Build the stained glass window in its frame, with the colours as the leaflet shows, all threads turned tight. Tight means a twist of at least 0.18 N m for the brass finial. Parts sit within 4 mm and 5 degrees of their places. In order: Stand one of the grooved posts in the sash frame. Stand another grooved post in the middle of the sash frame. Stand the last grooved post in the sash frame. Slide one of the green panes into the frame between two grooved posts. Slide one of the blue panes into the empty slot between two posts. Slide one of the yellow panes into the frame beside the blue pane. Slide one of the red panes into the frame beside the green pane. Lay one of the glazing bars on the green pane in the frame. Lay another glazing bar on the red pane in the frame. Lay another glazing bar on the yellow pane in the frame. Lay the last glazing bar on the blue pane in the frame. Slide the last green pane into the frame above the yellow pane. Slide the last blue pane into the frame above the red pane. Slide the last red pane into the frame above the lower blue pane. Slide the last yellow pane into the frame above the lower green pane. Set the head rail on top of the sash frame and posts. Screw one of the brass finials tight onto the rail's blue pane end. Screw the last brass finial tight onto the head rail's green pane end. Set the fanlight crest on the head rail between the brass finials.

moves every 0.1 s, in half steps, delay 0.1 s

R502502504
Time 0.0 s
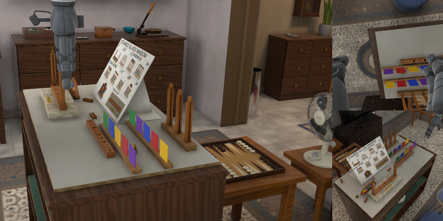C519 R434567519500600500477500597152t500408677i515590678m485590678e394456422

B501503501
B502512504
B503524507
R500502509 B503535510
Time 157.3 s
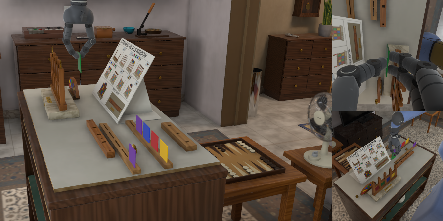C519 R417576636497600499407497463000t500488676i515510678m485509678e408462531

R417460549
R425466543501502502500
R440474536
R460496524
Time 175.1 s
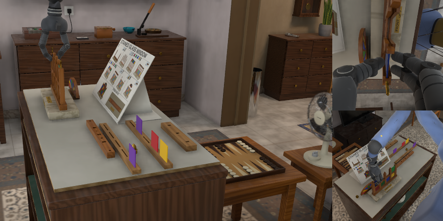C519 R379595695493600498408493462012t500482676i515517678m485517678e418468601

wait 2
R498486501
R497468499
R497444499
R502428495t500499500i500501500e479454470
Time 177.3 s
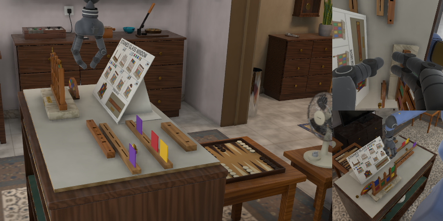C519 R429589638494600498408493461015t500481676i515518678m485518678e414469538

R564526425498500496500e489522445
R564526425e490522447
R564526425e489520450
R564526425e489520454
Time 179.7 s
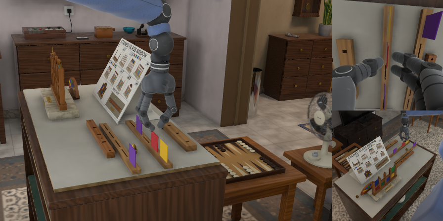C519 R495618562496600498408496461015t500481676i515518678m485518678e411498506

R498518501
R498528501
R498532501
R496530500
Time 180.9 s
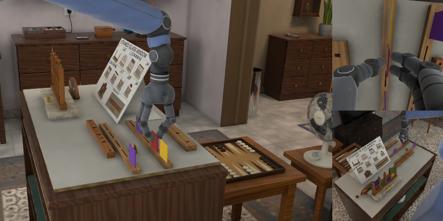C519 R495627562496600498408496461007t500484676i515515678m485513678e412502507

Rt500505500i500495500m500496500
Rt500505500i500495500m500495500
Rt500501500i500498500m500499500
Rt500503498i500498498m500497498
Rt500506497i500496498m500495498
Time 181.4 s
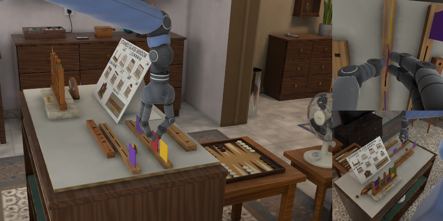C519 R495627562496600498408496461000t500488677i515511679m485510679e412502507

R498500501t500508496i500495497m500494497
Ri500495498
Rm500494497
Ri500495498
Rm500494498
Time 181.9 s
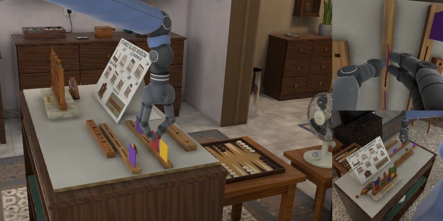C519 R495627562496600498408496461000t500489676i515510678m485510678e412502507

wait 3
R498498501
hold
hold
R496498502
hold
hold
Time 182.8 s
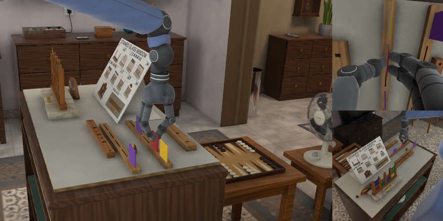C519 R495627562496600498408496461000t500489676i515510677m485510678e412502507

R498484501
R496464502
R492440506e490468498
R486422511
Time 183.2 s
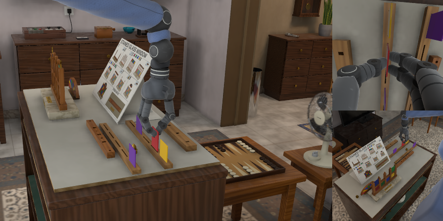C519 R495622562496600498408496461000t500489676i515510678m485510678e411501506

R471414527
R454420542500500500500
R439436558
R430454567e493474503
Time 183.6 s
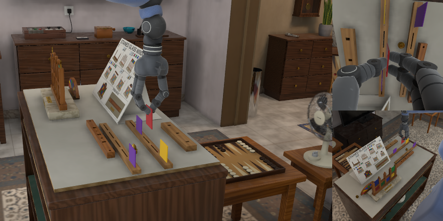C519 R488604569498600499408498461000t500489676i515510678m485510678e407493504

R426466571
R423470575
R424470577
R423472575499502503500e503472521
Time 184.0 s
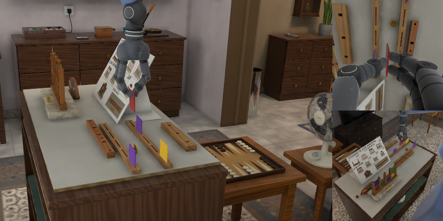C519 R472597585498600498408497461000t500489676i515510678m485510678e406488504

R423472575e500448531
R422472578e500452531
R422470578e502468528
R422472573e507478528
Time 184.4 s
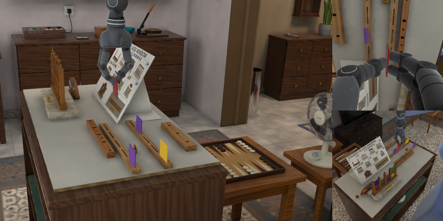C519 R456590601498600498408497462000t500489676i515510678m485510678e406479509

R423472575e508478531
R423472575e508476534
R422472578e501456544
R422472578501502502500e496442551
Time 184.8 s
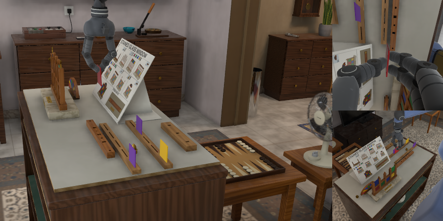C519 R439584617497600498408497462000t500489676i515510678m485510678e407473517

R422470578e498452552
R421472576e503466547
R423472575e506472548
R423472575e505474553
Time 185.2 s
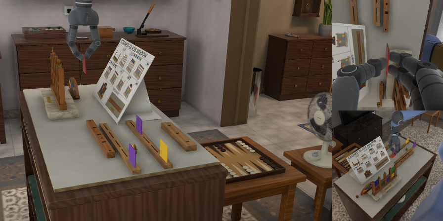C519 R423578633497600498407497463000t500489676i515510678m485510678e407462529

R421472576e505474556
R422472578e502472559
R422472578501502502500e501472562
R423472575e501474562
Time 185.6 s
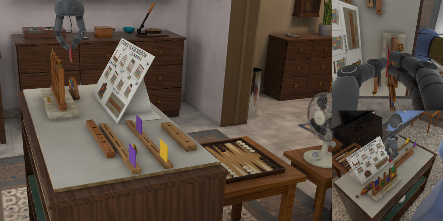C519 R406571649497600498407497463000t500489676i515510678m485510678e408455543

R431476569e499478558
R439484558e499484549
R459502540e504498531
R479518521e510508515
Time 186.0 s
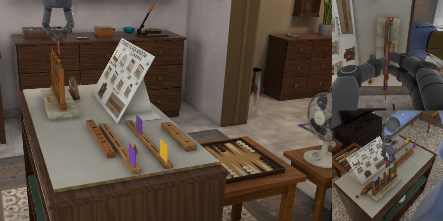C519 R392567662497600498407496464000t500489676i515510678m485510678e408450558

R493516508
hold
hold
hold
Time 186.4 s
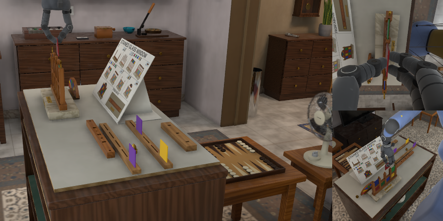C519 R391569663496600498407496464000t500489676i515510678m485510678e409451561

hold
R496502502m500493497
R496504502
hold
hold
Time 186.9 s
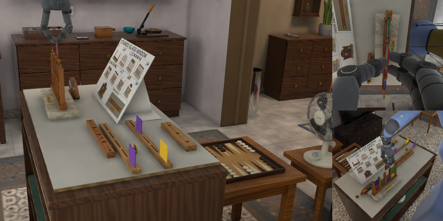C519 R391570664496600498407496464000t500489676i515510678m485509678e409451561

hold
R496506502499498503500
R496510502500496504500
R499510503
R498508501
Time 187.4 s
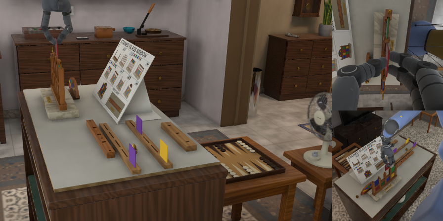C519 R391571664494600498408494462000t500489676i515510678m485509678e410452561

R496508502
R496512502
R496516502
R496518502
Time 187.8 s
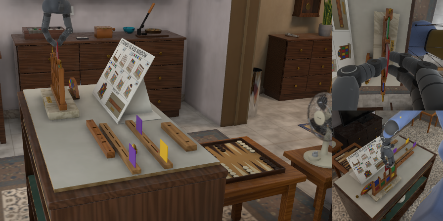C519 R391573664494600498408494462000t500489676i515510678m485509678e411453561

R496518502
R496518502
R496516502
R498518501
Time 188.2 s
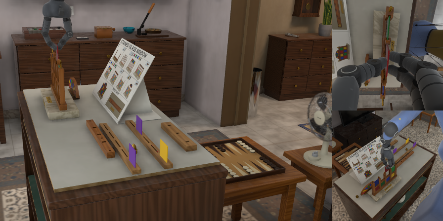C519 R391577664494600498408494462000t500489676i515510678m485509678e412456562

R498524501
R496530502e506510504
R496534502
R496536502
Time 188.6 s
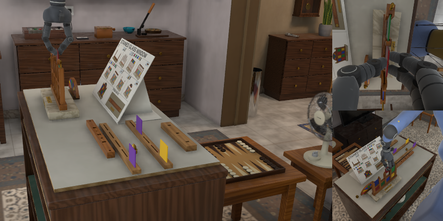C519 R391582664494600498408494462000t500489676i515510678m485509678e414458564

R496540500
R496544500500498500500
R498536501
R498526501
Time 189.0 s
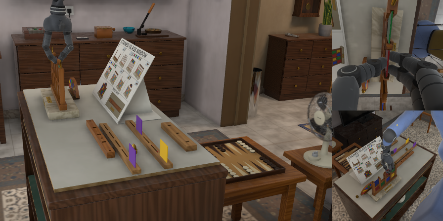C519 R391591664494600498408493461000t500489676i515510678m485509678e417463566

R496520502
R496516502
hold
R496504502
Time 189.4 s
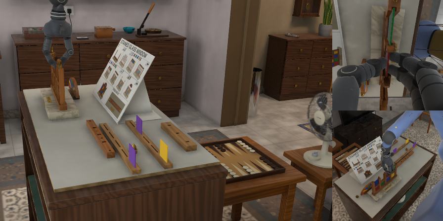C519 R391595664494600498408494461000t500489676i515510677m485509678e419466567

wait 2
Rt500505498i500497499m500495498
Rt500502500i500499500m500498500
Rt500499500i500501500m500501500
Rt500498500i500502500m500502500
Rt500497500i500503500m500503500
Rt500496500i500504500m500504500
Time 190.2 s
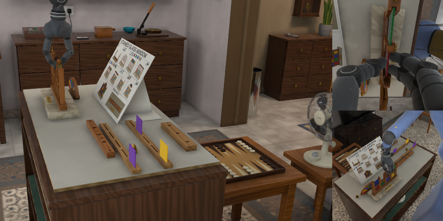C519 R391595664494600498408494461002t500487676i515512678m485511678e419467567

Rt500496500i500504500m500505500
Rt500497500i500503500m500504500
Rt500498500m500503500
R498500501i500501500
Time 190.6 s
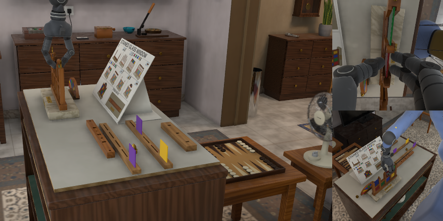C519 R391595664494600498408494461010t500483676i515516678m485515678e419467567

Rt500499500
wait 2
R496486502e490484494
R496466502
R497444499
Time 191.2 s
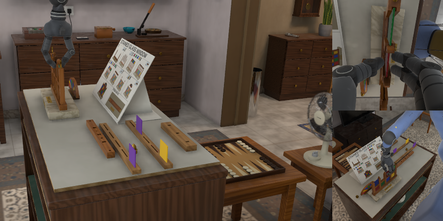C519 R391594664494600498408494461013t500481676i515517678m485517678e418465567

R504428494t500499500i500501500m500501500
R519424475e468458451
R537434458e468464433
R554466441e479490424
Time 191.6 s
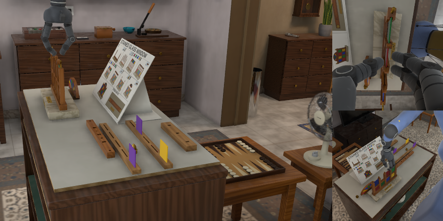C519 R393580661494600498408494461014t500481676i515517678m485518678e413457560

R564500429e489514421
R568520425e493524426
R567526428e495526429
R565528428e495528434
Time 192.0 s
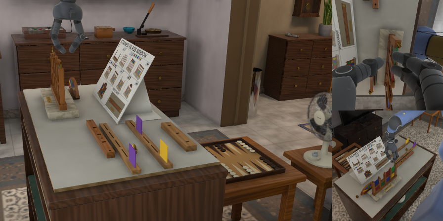C519 R407577647493600499408493461015t500481676i515518678m485518678e410459543

R567530428e494530436
R566530426498500496500e490528438
R566528426e489528441
R566528426e489528445
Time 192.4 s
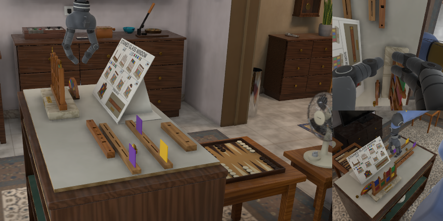C519 R422583630494600499408494461015t500481676i515518678m485518678e408465528

R567528428e491526449
R565528428e490526452
R567530428e490526456
R567530428498502496500e489526459
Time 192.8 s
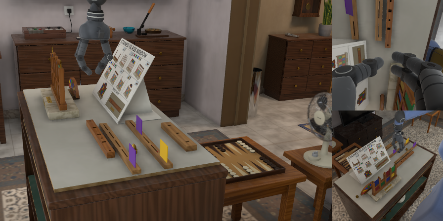C519 R438589614494600499408494461015t500481676i515518678m485518678e406471517

R566528426e491526462
R566528426e492524466
R567528428e493522472
R567528428e495522476
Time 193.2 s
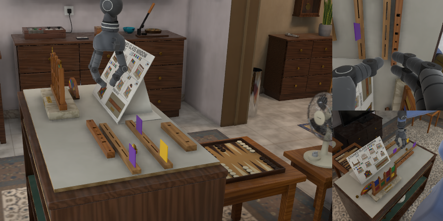C519 R453595597494600499408494462015t500481676i515518678m485518678e404477508

R567528428e497522479
R569528427e498520483
R568528425498500496500e500520487
R567528428e502520490
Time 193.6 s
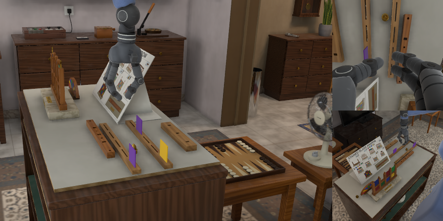C519 R469601581495600499408494462015t500481676i515518678m485518678e403482504

R567528428e506534490
R567528428e510546489
R567528428e512538497
R567528428e512524507
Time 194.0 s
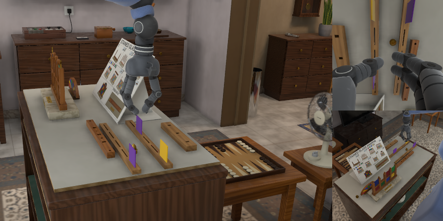C519 R484607564495600499408495462015t500481676i515518678m485518678e405489501

R566526430500500496500
R561524437e517536507
R547526446e517538507
R528528466e516530510
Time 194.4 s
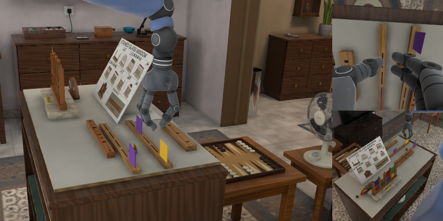C519 R499613549496600499408496462015t500481676i515518678m485518678e407495502

R512526488
R502516499
hold
hold
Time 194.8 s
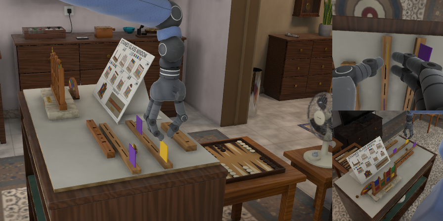C519 R503619544496600499408496462015t500481676i515518678m485518678e409499503

hold
hold
hold
R499498503
hold
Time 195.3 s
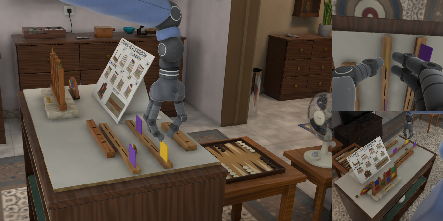C519 R503619544497600499408497462015t500481676i515518678m485518678e409499503

R498498501
hold
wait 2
R496508502
R496520502
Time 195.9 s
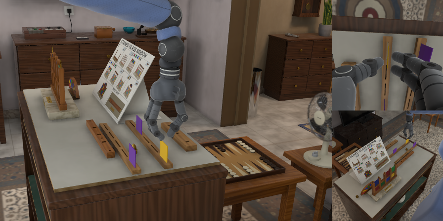C519 R503618544497600499408497462015t500481676i515518678m485518678e409499503

R498530501
R498532501
R496528502500498500500
R496520500e506518504
